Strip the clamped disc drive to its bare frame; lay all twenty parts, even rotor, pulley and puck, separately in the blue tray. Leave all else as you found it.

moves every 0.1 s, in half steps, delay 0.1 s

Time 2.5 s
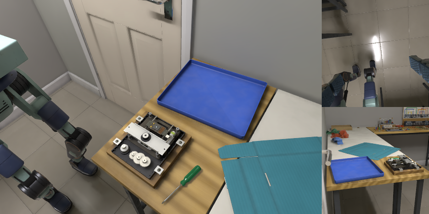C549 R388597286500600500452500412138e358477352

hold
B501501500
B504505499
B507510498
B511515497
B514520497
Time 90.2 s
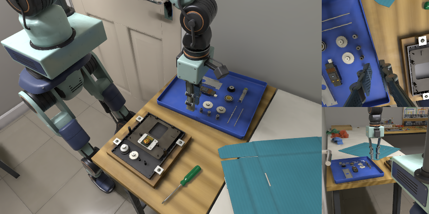C549 R518630365500600500446500416020e465494391

R418498431500504502500
R418500431500504502500
R417500429
R418500433499504502500
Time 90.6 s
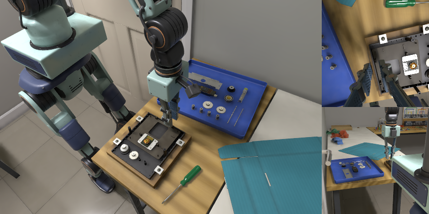C549 R500630350501600500443501418020e456490382

R420500433
R423504436500504500500
R425512438500504500500
R446526455
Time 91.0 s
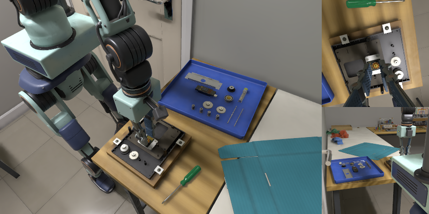C549 R483630336500600500441500419020e448489374

R469536475
R487532489
R497522497
R500512500
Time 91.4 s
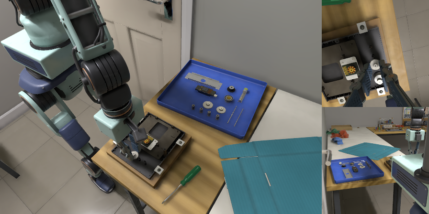C549 R474636329500600500441501420020e446492368

hold
hold
R500500500500500500490
R500500500500500500490
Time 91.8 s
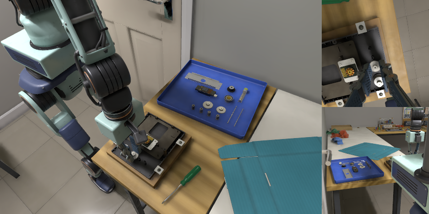C549 R474638329500600500441500420020e447493367

R500500500500500500480
hold
R500500500
hold
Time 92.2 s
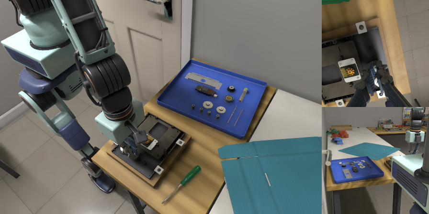C549 R474638329500600500441500420007e447493367

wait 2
R500488500
R502476501
R512464514
R526460531
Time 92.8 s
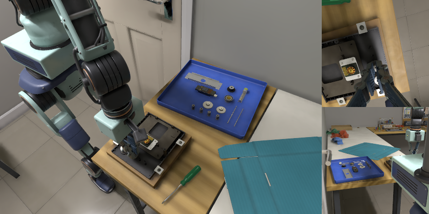C549 R475635329500600500441500420006e446492368

R548472554500498500500
R567488572500496500500
R575498583
R575500583500496500500
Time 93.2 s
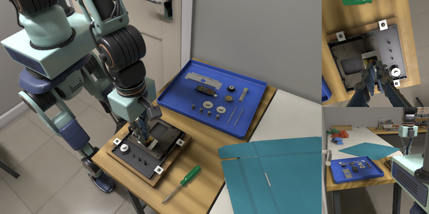C549 R484629340500600500442500419006e448488377

R575500583502496500500
R574500583502496500500
R575502583502496500500
R573506581500496500500
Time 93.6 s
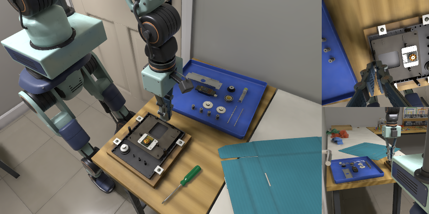C549 R500629358500600500444500417006e457489387

R573512581500496498500
R574518583501496498500
R567530574502496500500
R558540562500496500500
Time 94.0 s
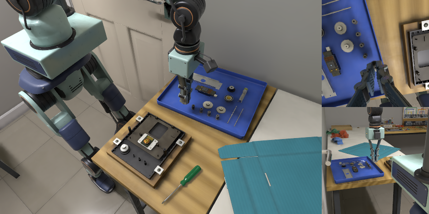C549 R516632376500600500446500416006e465493396

R537544541
R518544522
R505532505
R502520501501500498500
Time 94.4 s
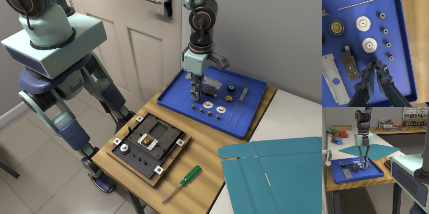C549 R525641386499600499448499415006e474500400

R502508500
hold
hold
R498500499500500500514
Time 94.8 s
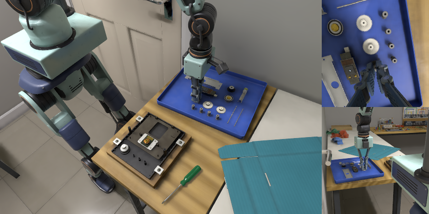C549 R525643386500600500448500415006e475502399

hold
R500500500
hold
hold
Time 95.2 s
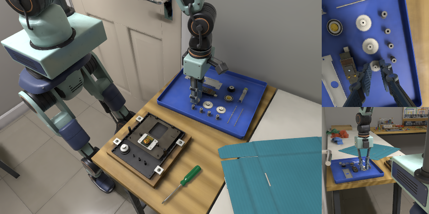C549 R525643386500600500448500415021e475502399

hold
R500488500
R497472497
R479456482
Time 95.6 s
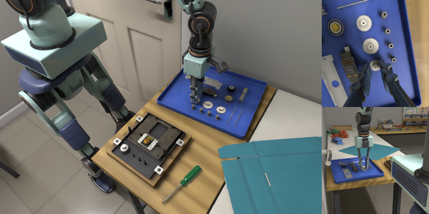C549 R525642386500600500448500415021e475501399

R459448465500502500500
R442454446500504500500
R430470439
R424482432500504502500
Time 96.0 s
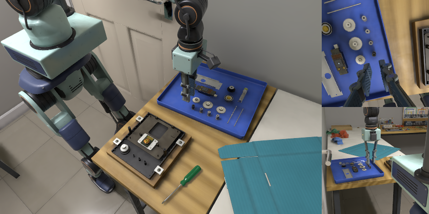C549 R515632377501600500447500415021e466493397

R424490432
R422496432500504502500
R421500430
R421500429498504500500
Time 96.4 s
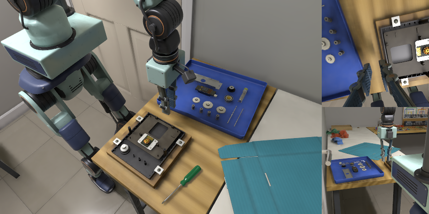C549 R498630362500600501444501417021e456488389

R422500432498504500500
R422500432499504502500
R424500432500504502500
R424500434500504500500
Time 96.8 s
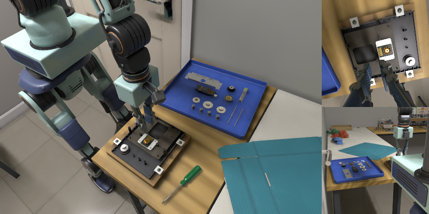C549 R482630347500600500442500418021e448486381

R427502437
R448512455499502502500
R468524471
R487526487
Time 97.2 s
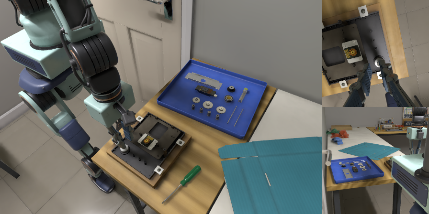C549 R468632335500600500441500420021e441486373

R495520495500500500500
R500510500
hold
hold
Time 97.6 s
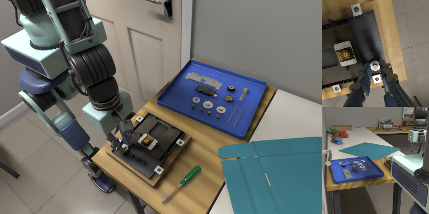C549 R467635334500600500441500420021e442489370

hold
R500500500500500500479
hold
hold
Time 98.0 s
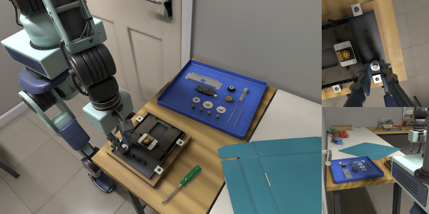C549 R467635334500600500441500420016e442489370

hold
hold
hold
hold
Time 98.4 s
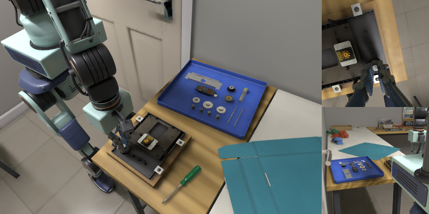C549 R467635334500600500441500420011e442489370

hold
R500488500
R503476503
R514470517
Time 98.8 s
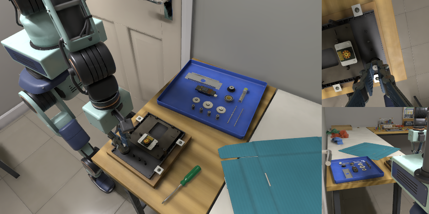C549 R467634334500600500440500420011e442488370

R531472534
R550484556500498500500
R565494575500496500500
R573500581500496500500
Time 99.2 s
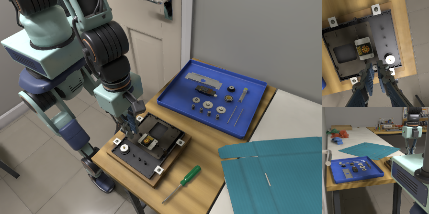C549 R476629344500600500441500419011e443485377

R573500581500496500500
R574500583502496500500
R574502583502496500500
R573504581501496498500
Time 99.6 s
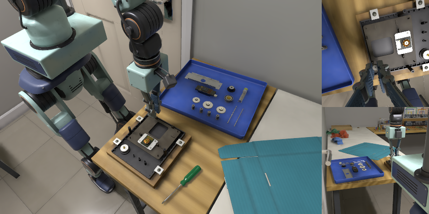C549 R491629362499600500444499417011e451485387

R574508583501496498500
R573512581500496498500
R571520580500496500500
R562534571
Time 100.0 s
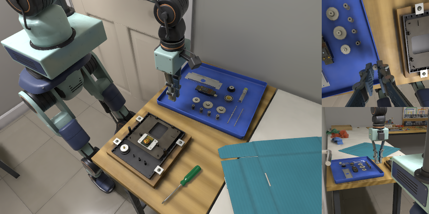C549 R507631379500600499446499416011e459488396

R553544559502496500500
R536548539
R517544519
R505532505
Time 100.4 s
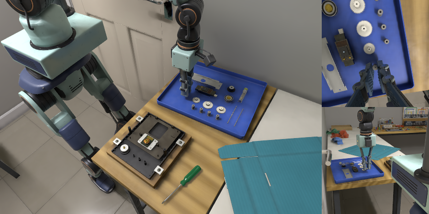C549 R517640390499600500448499414011e470496402

R502520500
R500508498500500498500
hold
hold
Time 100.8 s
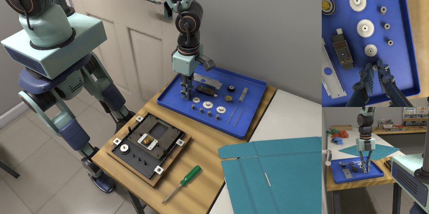C549 R517644391500600500448500415011e473499401

R500502500500500500519
hold
hold
hold
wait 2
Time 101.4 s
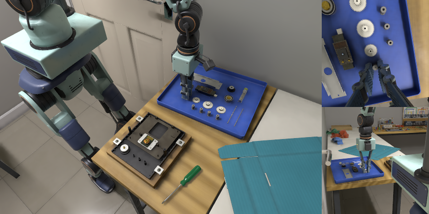C549 R517644391500600500448500415016e473499401

hold
hold
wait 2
R498488500
R495472497
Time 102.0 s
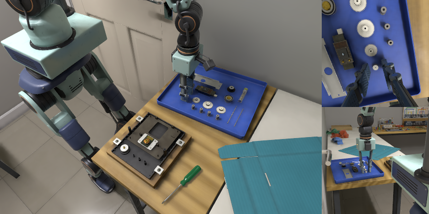C549 R517644391500600500448500415029e473498401

R483452481
R468444460500502500500
R449452442500504502500
R438468429500504502500
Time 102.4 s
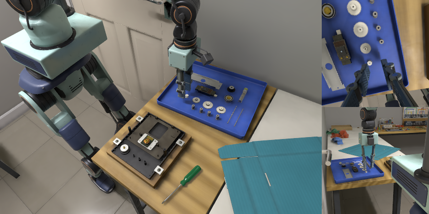C549 R513635387501600500448500415030e466492400

R432482424500504500500
R429488420500504500500
R429494420500504502500
R430498422499504502500
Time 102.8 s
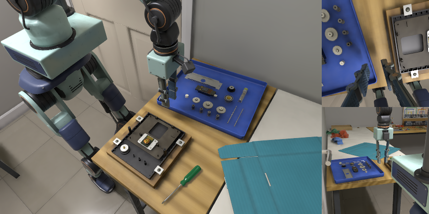C549 R499630370501600500445501416030e455486392

R430500422498504500500
R430500422500504500500
R429500420500504500500
R430500422499504502500
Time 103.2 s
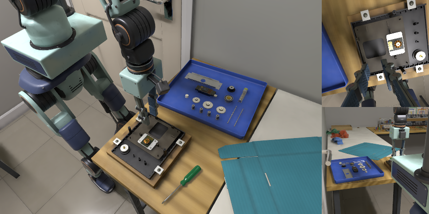C549 R484630353501600500443501418030e448485383

R433502426
R440508430498502500500
R460524454500502500500
R480536478
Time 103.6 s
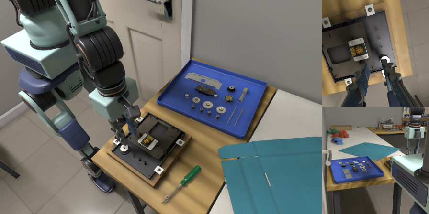C549 R470630337500600500441500419030e441486374

R496534493
R500524498
R500512500
hold
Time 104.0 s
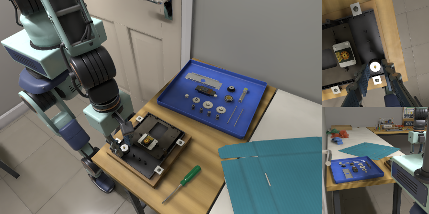C549 R467637334500600501440501420030e442490368

hold
hold
hold
R500500500500500500470
hold
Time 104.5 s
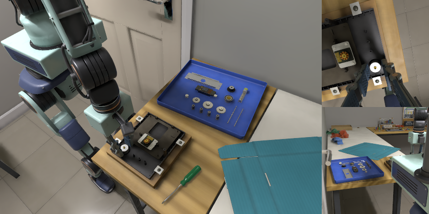C549 R467637334500600500441500420030e443490368

hold
hold
hold
hold
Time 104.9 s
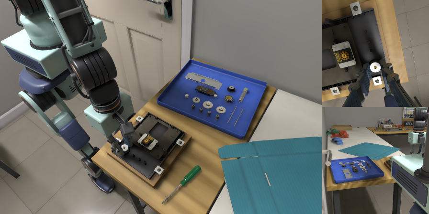C549 R467637334500600500441500420023e443490368

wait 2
R500488500
R500474502
R507456513
R519450528
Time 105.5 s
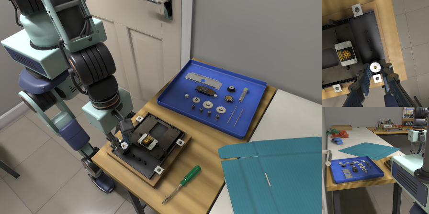C549 R467634335500600500440500420023e441488370

R540456556500498500500
R556472577500496500500
R565486589500496502500
R565494591500496500500
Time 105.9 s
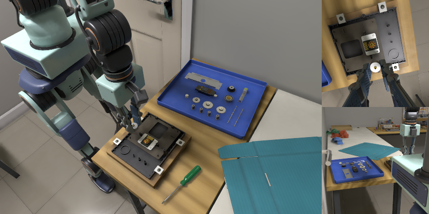C549 R477625348500600499442499419023e441482381

R568500593502496500500
R565502591502496500500
R565506591502496500500
R565510591501496498500
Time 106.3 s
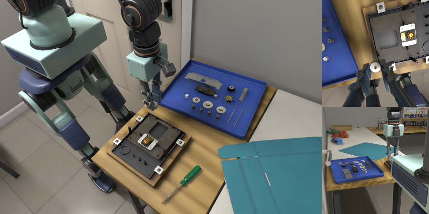C549 R491625368499600500444499417023e448482391

R564516587501496498500
R562524586500496500500
R556540579500496500500
R549550568501496498500
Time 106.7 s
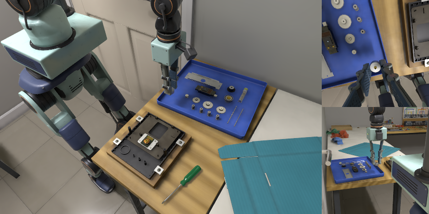C549 R504630387499600499447499415023e457485400

R531550542
R513544520
R503534505
R502520500500500500500
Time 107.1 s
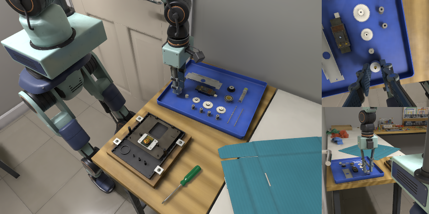C549 R510640395500600500448500415023e467493403

R500510498
hold
hold
R500502498500500500513
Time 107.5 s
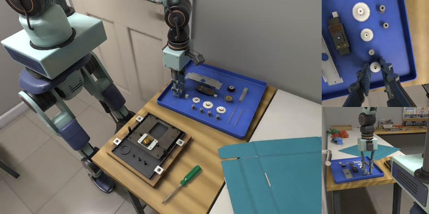C549 R510642395500600500448500415023e469495403

hold
hold
hold
R500498500
